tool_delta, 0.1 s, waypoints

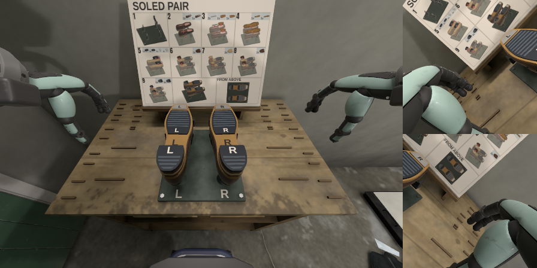R 242 187 193, 0 100 0, 0 0 100, 68, tips 12 -1 105, 18 80 106, 3 79 106. L -206 183 185, 1 100 0, 1 0 -100, 67, tips 12 1 105, 17 -79 106, 3 -80 106. Base. Head 0 33. Camera 419, 0 76 64, 100 0 0

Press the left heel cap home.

R499501501499500499499t500501500i500500500m500500500 L468492507500499500499t500500500i500500500m500500500 B500500500 E499499
